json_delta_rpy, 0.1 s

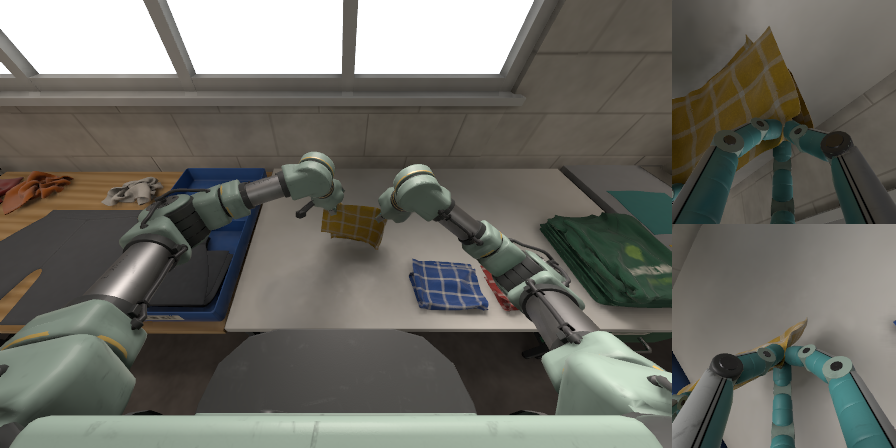R 580 -154 1010, 54 3 -84, -82 -19 -53, 2, tips 0 -9 147, 6 6 147, -10 4 147. L 623 10 1012, 53 -15 -84, 35 93 5, 2, tips 0 6 147, 8 -5 147, -8 -7 147. Base. Head 0 49. Camera 106 -1 1502, 66 0 -75, 0 -100 0

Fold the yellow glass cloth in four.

{"right": {"position": {"x": 8.9, "y": -3.0, "z": 0.5}, "rotation": {"roll": -0.6, "pitch": -1.1, "yaw": 2.6}, "grip": 0.19}, "left": {"position": {"x": 1.2, "y": -0.7, "z": 1.0}, "rotation": {"roll": -1.0, "pitch": -1.1, "yaw": 2.8}, "grip": 0.20}}
